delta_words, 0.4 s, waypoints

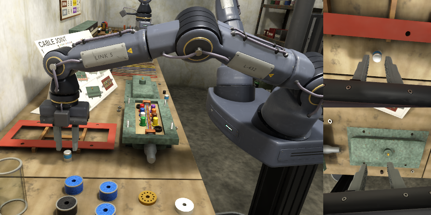R -72 210 1181, 0 100 0, -24 0 97, 38. L -216 380 603, 0 100 0, 100 0 10, 30. Base. Camera 427, 4 38 92, 100 -9 0

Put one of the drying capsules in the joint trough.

R left 1 tipaway 0 L left 1 down 18 near 1 ccw 1 B500499500
